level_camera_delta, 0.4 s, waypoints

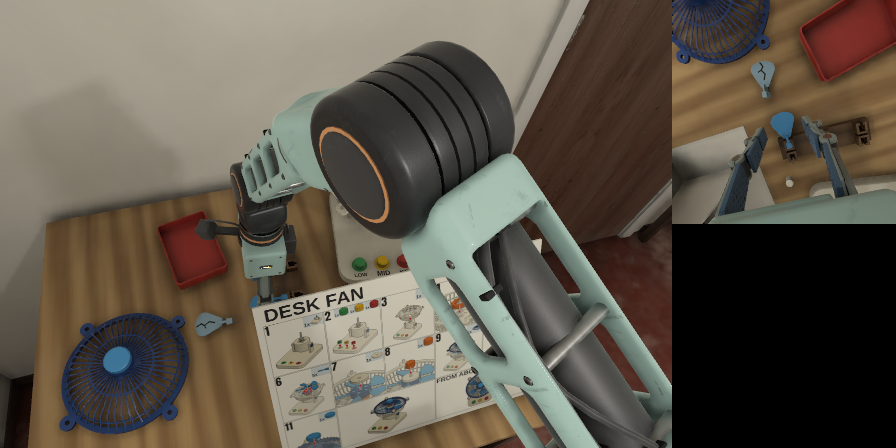R -99 739 382, -8 100 -3, -22 1 97, 62. Base. Camera 807, 4 81 58, 100 -4 0

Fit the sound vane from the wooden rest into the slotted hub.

R500506500500500500500 B500500500
